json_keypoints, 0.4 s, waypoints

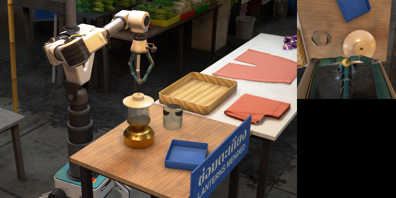R 428 -99 293, 0 1 -100, -68 -74 0, 22, tips 0 -17 198, 15 9 199, -15 9 198. Base. Camera 1296 -1847 1092, -39 82 -42, 90 43 0
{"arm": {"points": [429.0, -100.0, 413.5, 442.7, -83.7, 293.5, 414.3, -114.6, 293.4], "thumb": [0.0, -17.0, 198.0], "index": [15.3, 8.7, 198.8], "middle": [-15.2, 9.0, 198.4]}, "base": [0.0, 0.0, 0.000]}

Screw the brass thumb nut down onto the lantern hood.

{"arm": {"points": [451.0, -160.7, 405.9, 459.7, -149.9, 285.9, 442.4, -170.8, 285.8], "thumb": [0.0, -7.4, 195.2], "index": [0.0, 0.5, 192.9], "middle": [-1.0, 0.6, 193.0]}, "base": [0.0, -0.1, 0.000]}
